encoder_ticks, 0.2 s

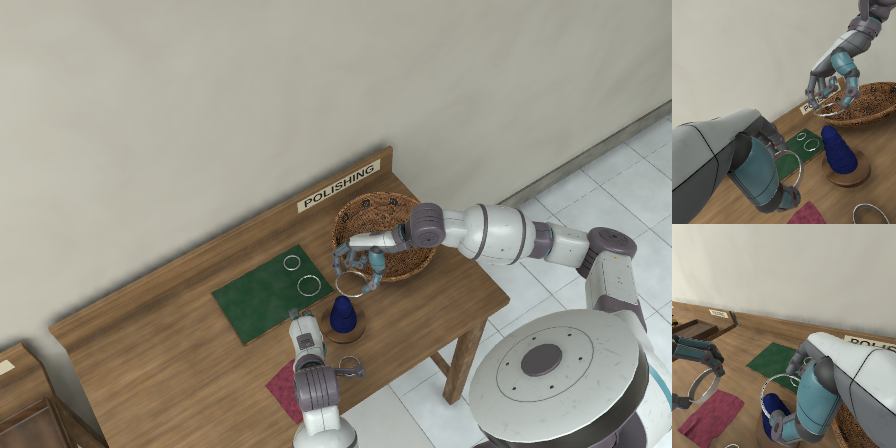R joints 58 52 -45 116 68 -53 48, 647 -90 183, -16 60 -78, 97 24 -2, 42, tips 21 16 146, 22 100 145, 9 56 78. L joints 26 15 -12 137 18 -80 10, 589 89 174, 30 -18 -94, -89 29 -34, 63, tips 22 -15 153, 30 -98 155, 5 -99 154. Torso joints 504. Base. Camera -5 421 1619, 46 -34 -82, -63 -78 -4
2713,2641,1535,3372,2826,1450,2597,42,21,16,146,22,100,145,9,56,78,2347,2220,1908,3603,2258,1133,2162,63,22,-15,153,30,-98,155,5,-99,154,504,0,0,2048

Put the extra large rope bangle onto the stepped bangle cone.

2721,2606,1509,3382,2749,1414,2639,26,22,23,145,23,92,144,9,56,78,2348,2220,1908,3603,2258,1132,2162,48,25,-57,144,30,-72,150,6,-84,151,504,0,0,2048
